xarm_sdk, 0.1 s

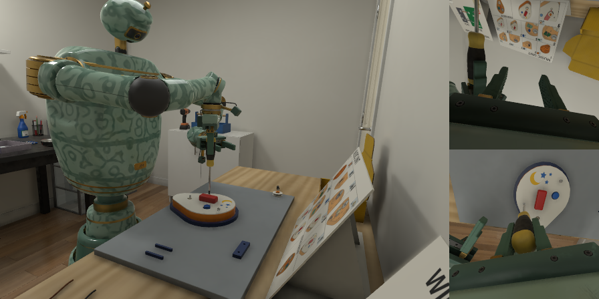R 398 68 976, 2 0 -100, 38 -93 0, 29. L 406 171 968, 87 -49 -5, 49 87 0, 56. Base. Camera 795 -705 1150, -40 90 -19, 91 42 4
right.set_servo_cartesian([398.1, 67.7, 976.4, 179.8, -0.9, 22.2])
right.set_gripper_position(223)
left.set_servo_cartesian([406.1, 170.6, 968.2, 176.9, 86.9, 147.6])
left.set_gripper_position(436)
base.move(0.0, 0.0, 0.0)

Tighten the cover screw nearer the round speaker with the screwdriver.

right.set_servo_cartesian([397.5, 65.0, 974.0, 179.3, -0.9, -7.8])
right.set_gripper_position(146)
left.set_servo_cartesian([406.4, 170.6, 968.1, 177.3, 86.8, 147.9])
base.move(0.2, 0.2, 0.0)
